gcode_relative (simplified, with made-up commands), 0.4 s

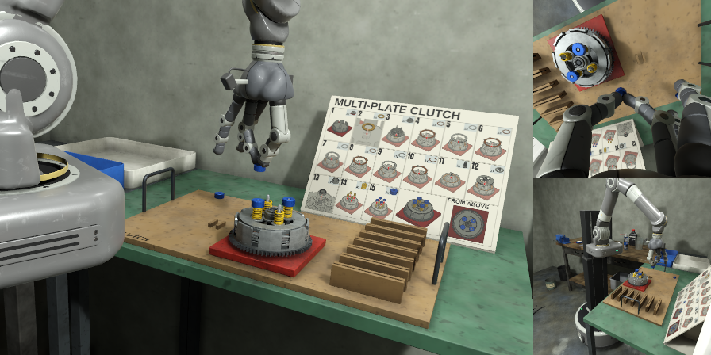R 540 134 168, 0 0 -100, 1 100 0, 0, tips 0 -12 176, 30 94 176, 0 11 178, -30 95 176. Camera -69 -545 360, 66 71 -25, 74 -66 7

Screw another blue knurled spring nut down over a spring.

G91 G1 X-23.2 Y-39.3 Z-0.2 A0.1 B0.1 C39.6 S0.0
